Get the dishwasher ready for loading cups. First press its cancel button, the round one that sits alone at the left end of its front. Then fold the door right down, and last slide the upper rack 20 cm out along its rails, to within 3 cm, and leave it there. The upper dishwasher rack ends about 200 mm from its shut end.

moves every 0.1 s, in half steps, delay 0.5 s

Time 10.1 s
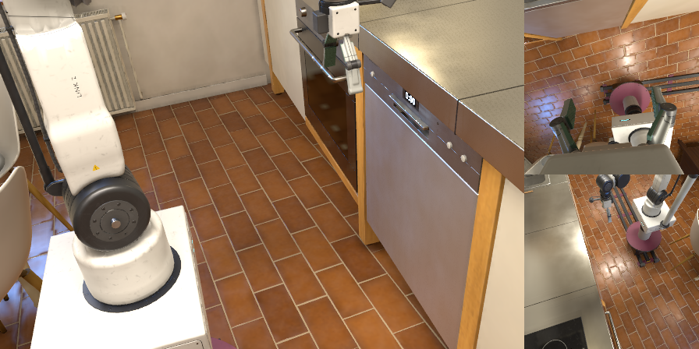C534 R524607491500600500523500403126e415514433

hold
B500497504
B500491513
B500481526
B499471539
B498463551
B497456561
B494450569
B491446574
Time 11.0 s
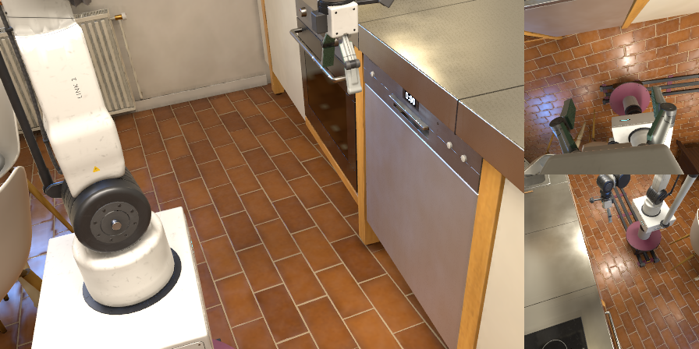C534 R523607492500600500525500403126e415514432

B488444577
B484445578
B481447576
B480452571
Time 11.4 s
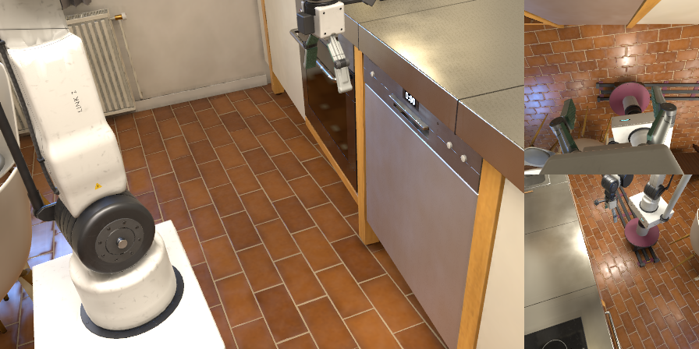C534 R516607493500600500538500408126e418514419

B480458564
B481465556
B484472545
B487481533
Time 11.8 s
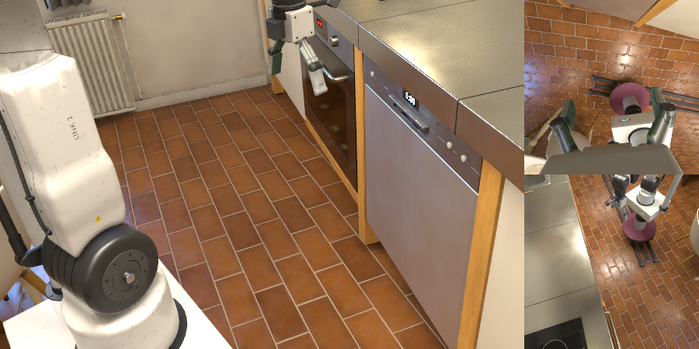C534 R499607491500600500560500420126e422514398

B492489520
hold
hold
hold
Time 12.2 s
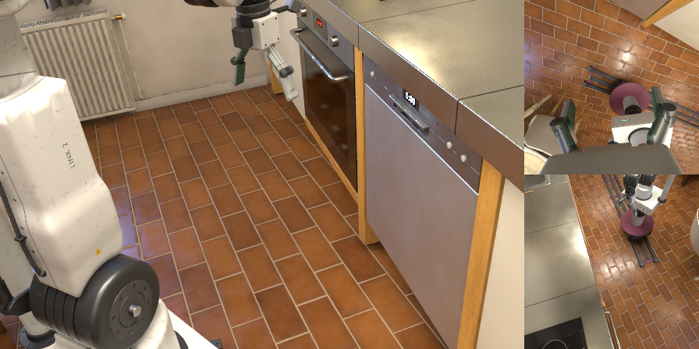C534 R485607487500600500572500431126e425514379

hold
hold
hold
R500506500
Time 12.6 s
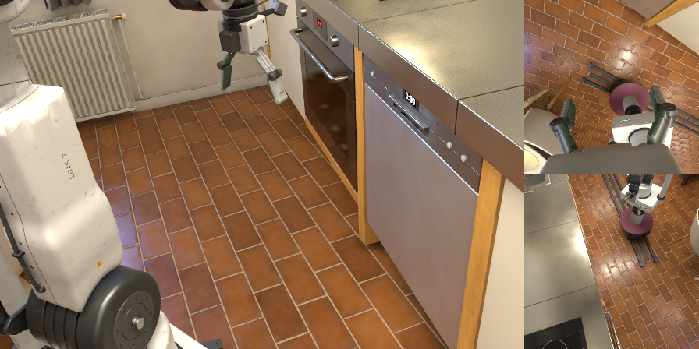C534 R479607484500600500577500436126e426514373

R500516500e500516500
R500532500e500534500
R500550500e500550500
R500564500e501556502
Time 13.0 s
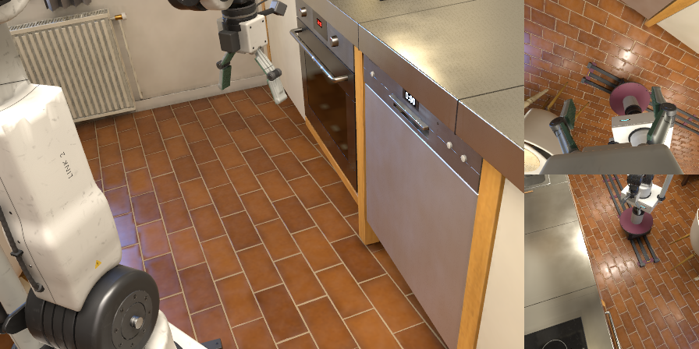C534 R479607485500600500577500436126e426514373

R500568500e503558503
R500566500e501558502
R500560500e500558500
R500560500e500558500
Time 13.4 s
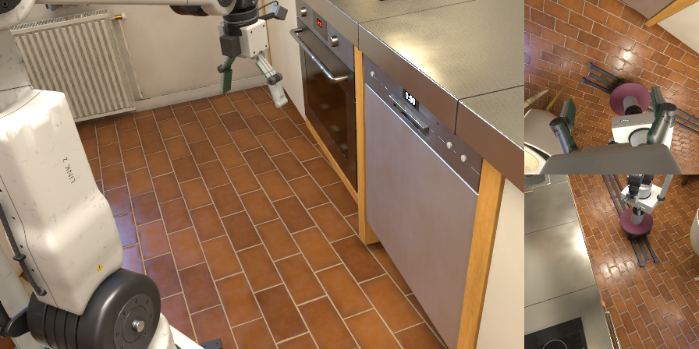C534 R479610485500600500577500436126e426516373

R500556500e500558500
R500556500e500558500
R500556500e500558500
R500556500e500558500
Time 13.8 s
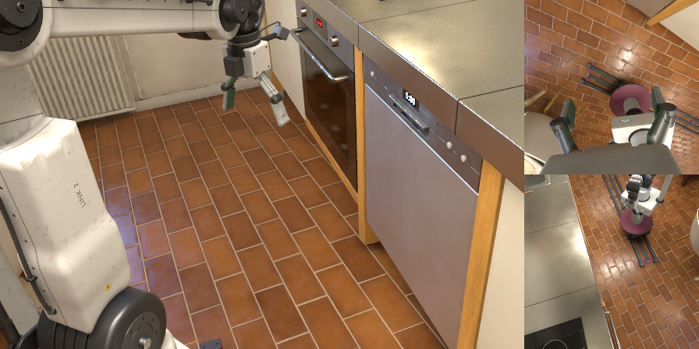C534 R479621485500600500577500436126e426525373

R500552500e499558498
R500538500e499552496
R500522500
hold
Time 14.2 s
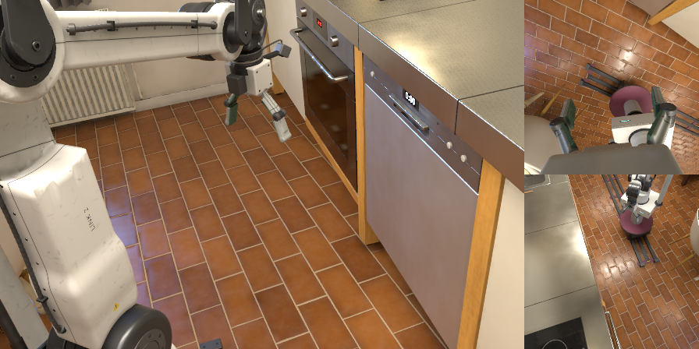C534 R479629485500600500577500436126e426534373

hold
hold
R510506518498496491495
R519510539497492484485
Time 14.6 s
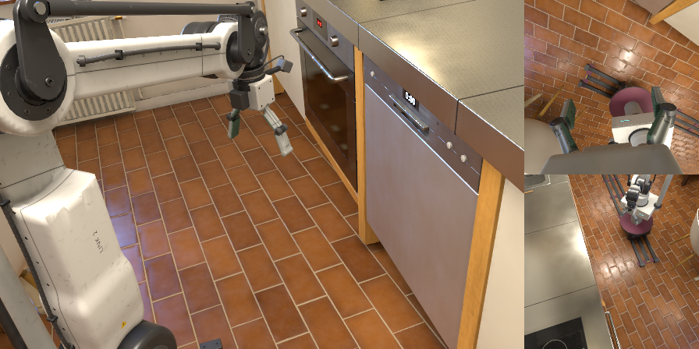C534 R479637485500600500577500436126e426543373

R532516567494486471500
R543520586494482464482
R547524601491480458500
R551524606492478455486
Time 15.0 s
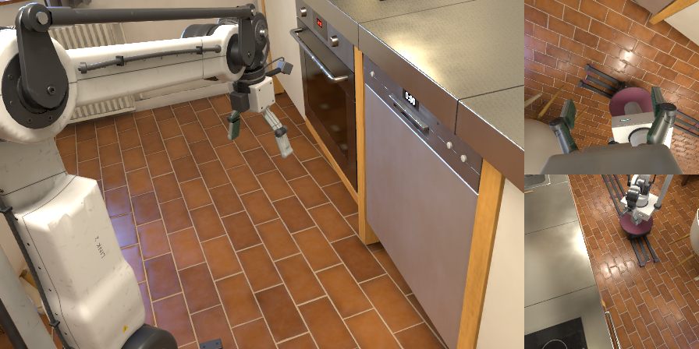C534 R479638485500600500577500436126e426545373

R551524609492478455500
R551522609493478454487
R552522610493478454500
R552522610493478454488
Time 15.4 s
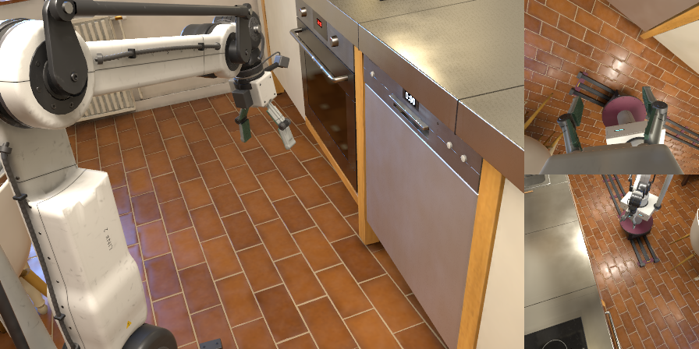C534 R484640495515599498580487442101e429545380

R552522610492476452500
R551522609492476452487
R551522609490476454500
R551522609492478455487
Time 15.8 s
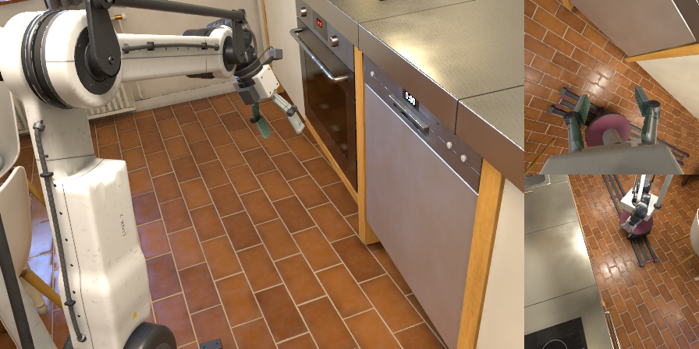C534 R492644511538592496581465452081e433548396

R551520609493478454500
R549520610493478454487
R549520610492476452500
R549520610490476454487
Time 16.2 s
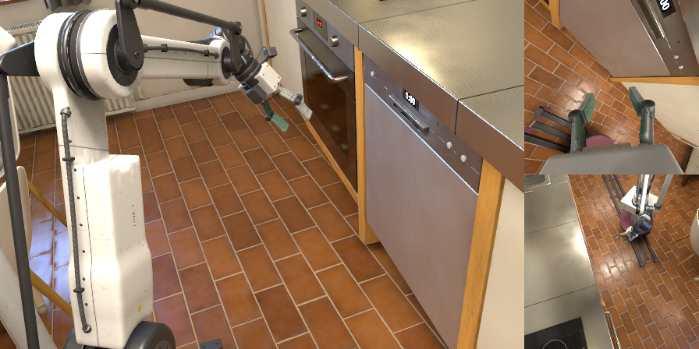C534 R500647528560580498574443464062e435553412

R549520610490476454500
R549520610493476454487
R549522610493478454500
R549520610493478454487
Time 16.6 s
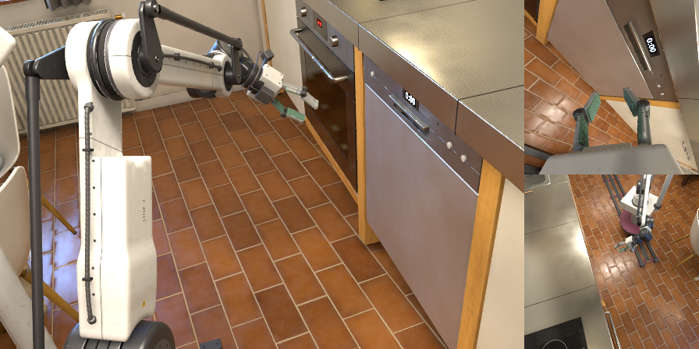C534 R508650545577563503562425475043e436561428

R549522610492478455500
R549520610490476454491
R546520610490476454500
R545520605492476455493
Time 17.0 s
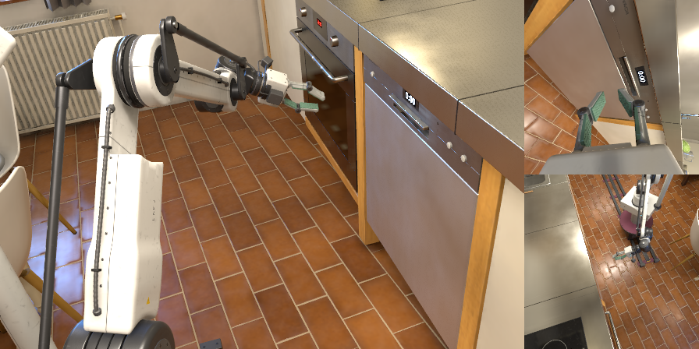C534 R516653562590543510544411486023e438572442

R538518590494480461500
R530514571496484470500
R518508544498490481500
R511504522
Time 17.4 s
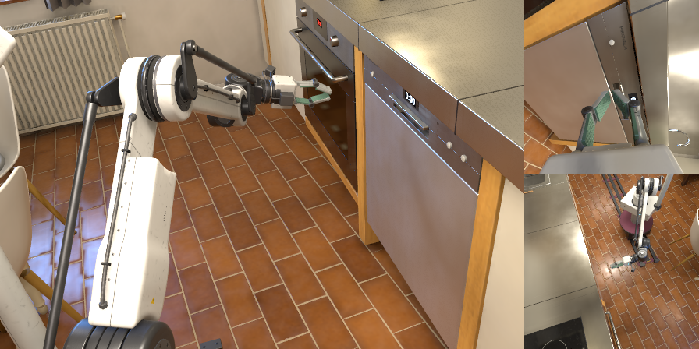C534 R523656580596521520522403495005e441586456

hold
hold
hold
hold
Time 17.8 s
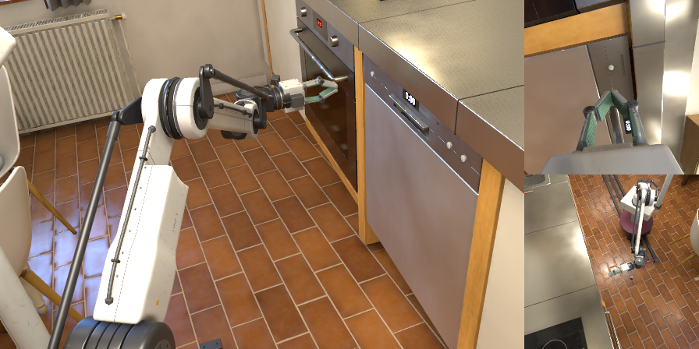C534 R529659593596503529503400500000e445601465

R520500509
R543500521
R573502538
R593502550
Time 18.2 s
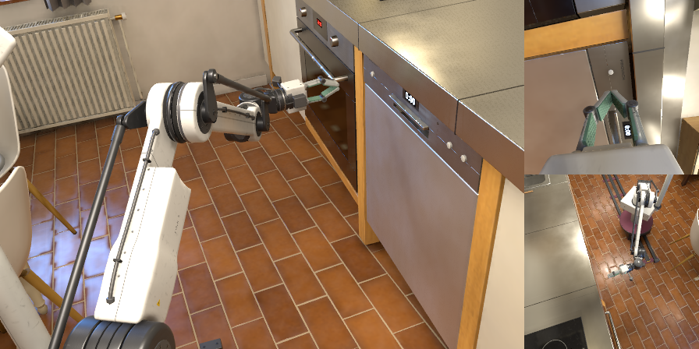C534 R530659595595500530500400500000e446604467

R603502552
R601502547
R585500536
R567500525
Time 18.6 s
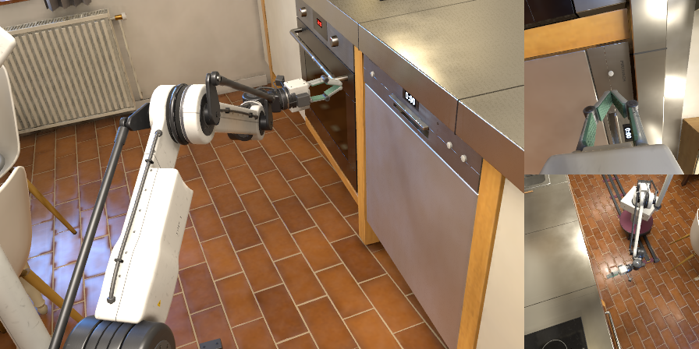C534 R534659597595500530500400500000e447605467

R548498515
R535500508
R528500506
R521500506
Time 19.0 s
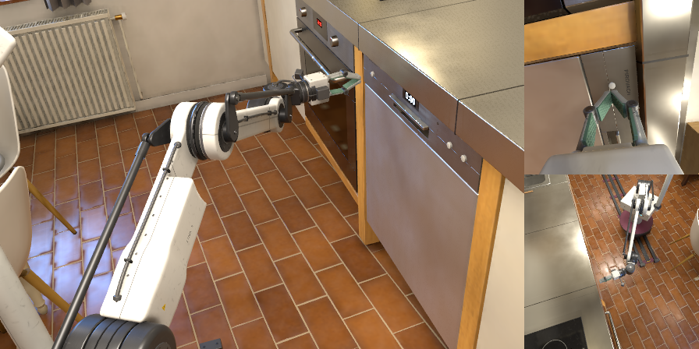C534 R547660604595501530501400500000e454617471

R515500503
hold
hold
R488500495500500497500
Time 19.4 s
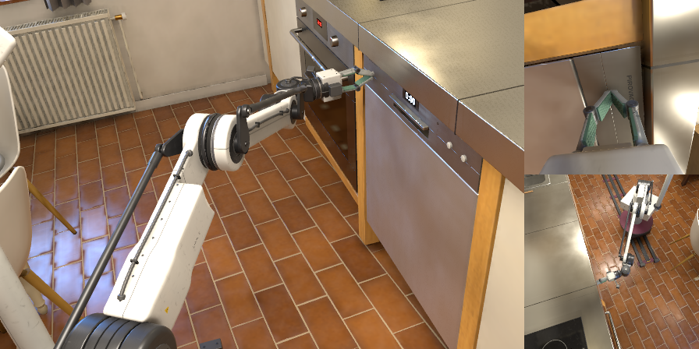C534 R556659607595500530500400500000e458625472

R465502480501502494507
R447504448504504489500
R444504417504506483510
R465506389506506479500
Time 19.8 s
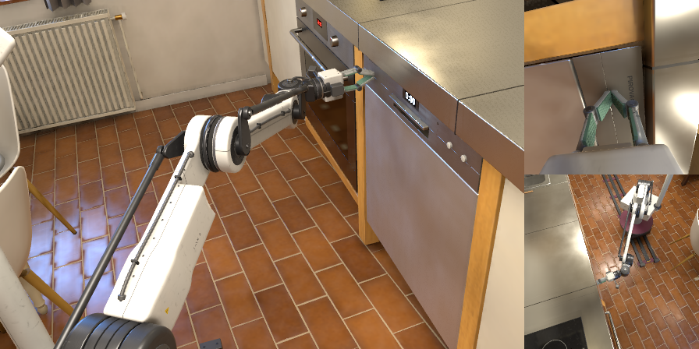C534 R557660607595500530500400500000e459626472

R494506370506508476507
R515506361507508476500
R525506357508508475507
R529506356507508474500
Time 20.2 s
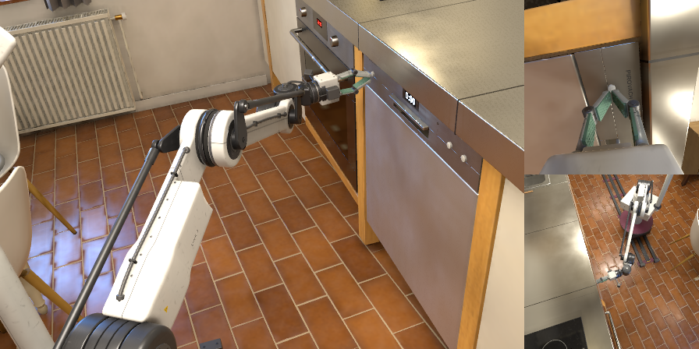C534 R553660603595496529497400499005e458622472

R533506364507508474500
R548506395505506481500
R561504436504506486500
R568502472502504493500
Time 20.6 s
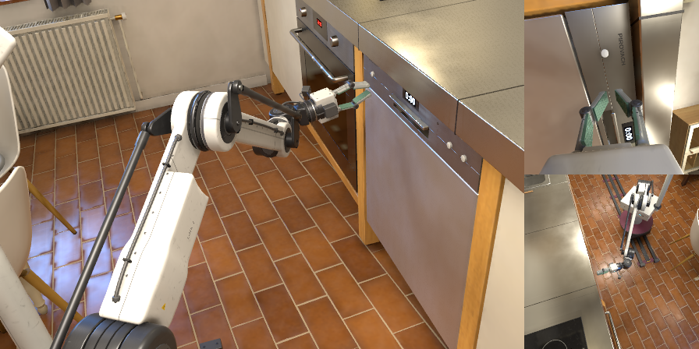C534 R551661584595484526484401496018e457610467

R562502493
R552500504
R542500507
R531500506
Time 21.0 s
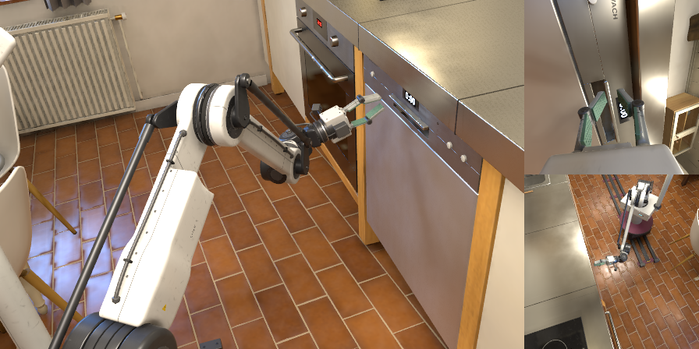C534 R557662565593471523472404493023e462605462

hold
hold
hold
R501500502500500500477
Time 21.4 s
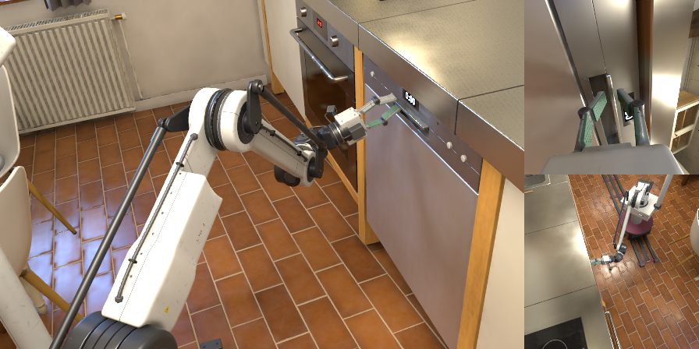C534 R566662563593469521470405493023e467608462

hold
hold
hold
hold
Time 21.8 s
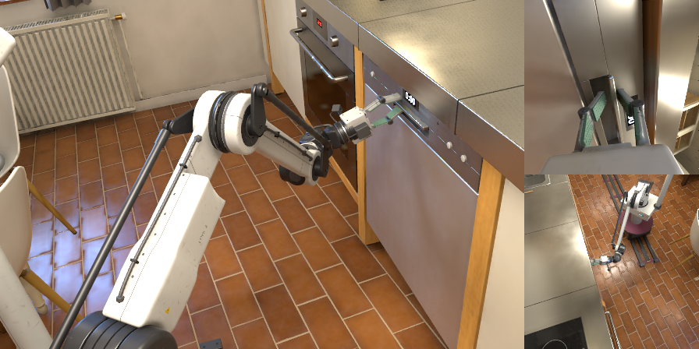C534 R569662564593469521470405493023e468609462

hold
hold
hold
hold
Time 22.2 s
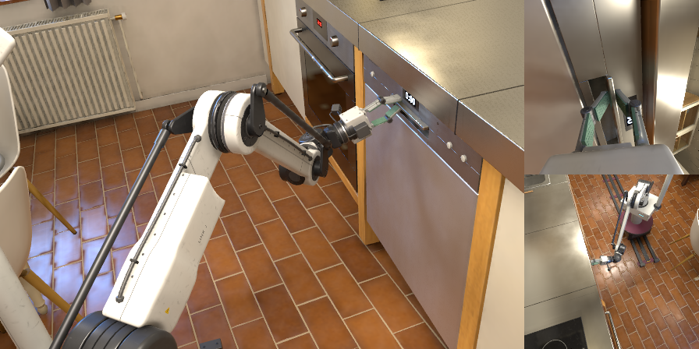C534 R569662564593469521469405493011e468609462

hold
R486504496500500497500
R465506492502500493500
R433510485503500487500
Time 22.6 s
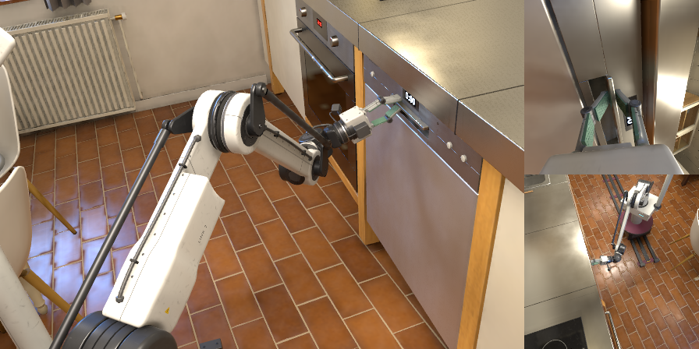C534 R569662564593469521470405493010e468609462

R397516476505500481500
R363524466505500475500
R344530463507500471500
R355536466507500474500
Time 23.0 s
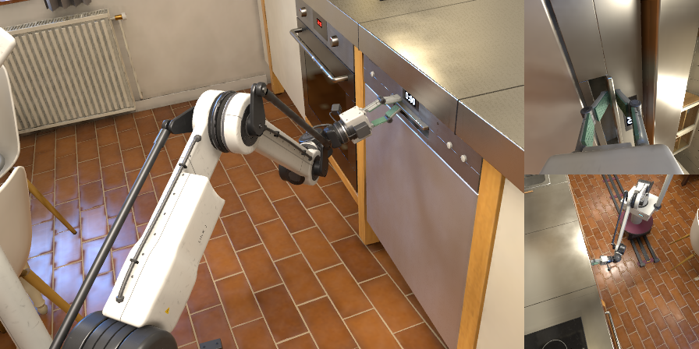C534 R569662564593469521470405493010e468609462

R354540468507500474500
R353546466507500474500
R357550468507500474500
R375548471505500478500
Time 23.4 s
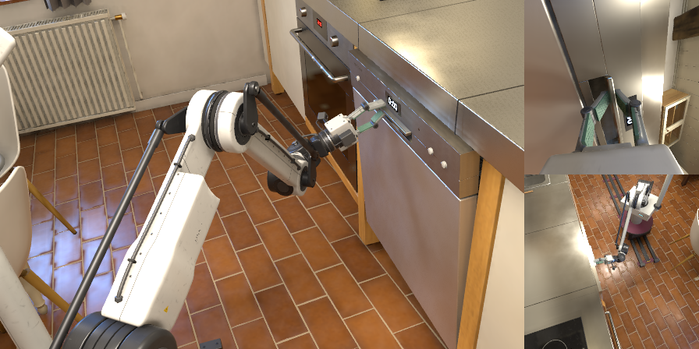C534 R558663561590461521462408491010e465609463

R398542477505500481500
R433530485
R461520491
hold
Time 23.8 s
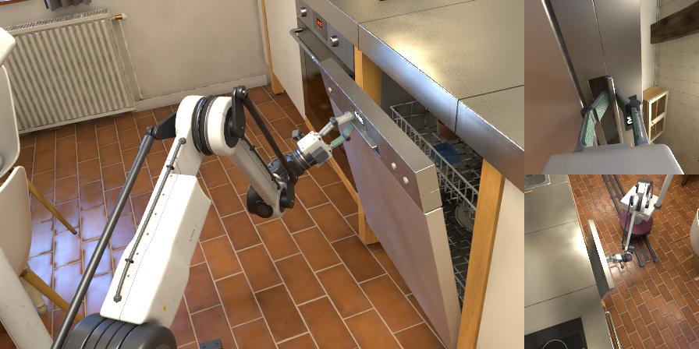C534 R534668556583447519448415488010e458613468

hold
hold
hold
R493506498500500500514
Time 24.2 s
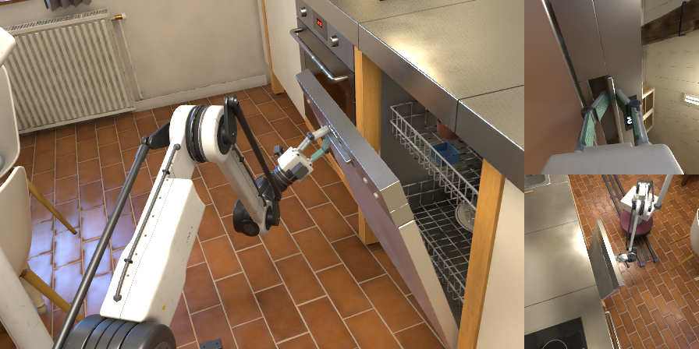C534 R520673553577439518440421486010e453619472

hold
R494506499
hold
R490504498499500506500
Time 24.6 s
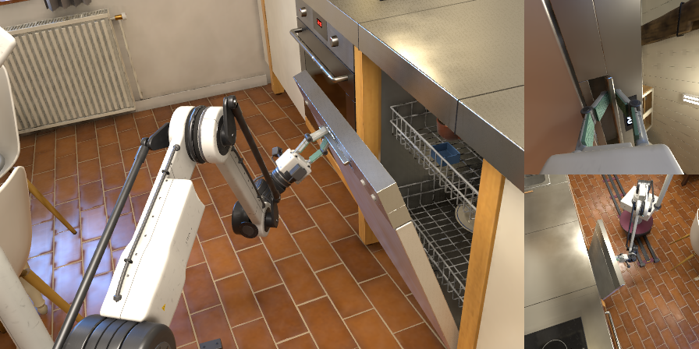C534 R519674552577439518440421486010e452620472

R474508493497500513500
R458504490495500525500
R455494490492500538500
R461478491489500546500
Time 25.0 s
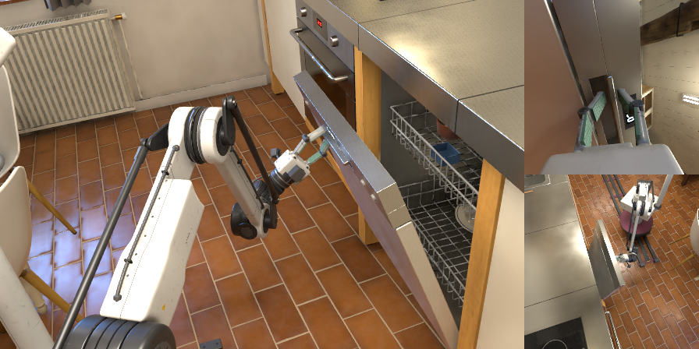C534 R518674552577439518440421486024e452620473

R469466494488500551500
R479456497488500551500
R482452497488500551500
R485450497488500551500
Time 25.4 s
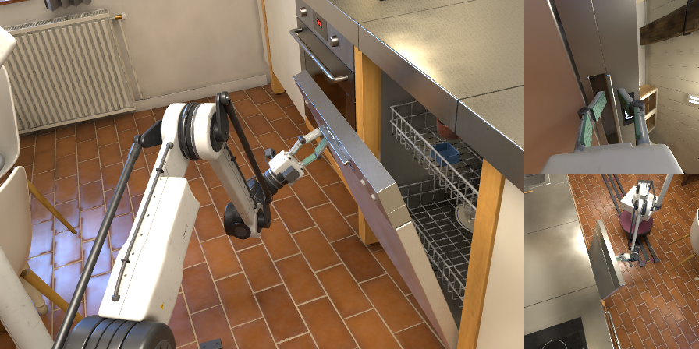C534 R515675552580443518444418487024e449618472

R483450496488500551500
R486450496488500551500
R485448494488500551500
R487450497488500551497
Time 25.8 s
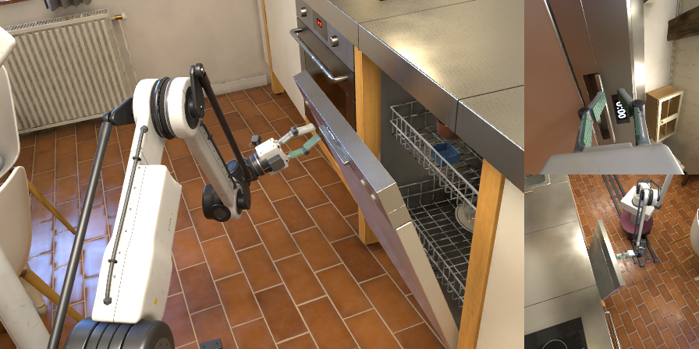C534 R510670551593469521470405493024e441601466

R493452498489500553500
R504456502489500553492
R518458503488500551500
R531462506488498551494
